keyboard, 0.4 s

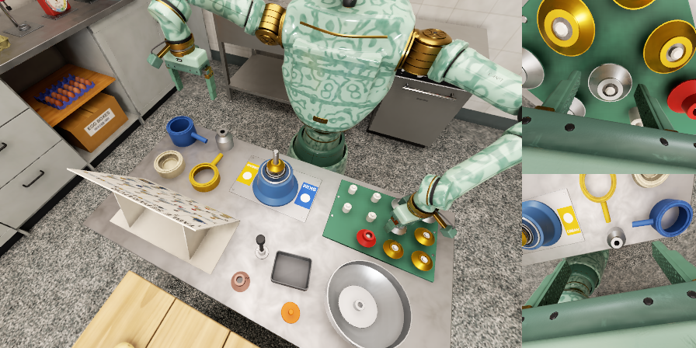R -209 433 607, 1 100 1, -90 1 43, 110. L 409 726 297, 0 100 1, -96 0 -29, 73. Base. Camera 758, -3 82 57, 100 4 0

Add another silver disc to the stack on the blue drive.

L> f3
